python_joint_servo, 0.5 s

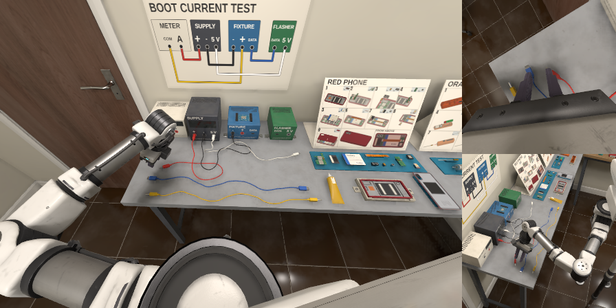R joints -70 86 89 118 -62 -100 -103, 713 167 84, 23 38 -89, 85 -53 -1, 28. Torso joints 628. Camera 246 -18 596, 64 -15 -76, -24 -97 0
arm.servo_j([-1.225, 1.509, 1.545, 2.067, -1.078, -1.748, -1.795])
arm.gripper.move(0.028)
torso.move(0.628)

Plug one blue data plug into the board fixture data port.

arm.servo_j([-1.257, 1.573, 1.607, 2.057, -1.143, -1.752, -1.996])
torso.move(0.623)
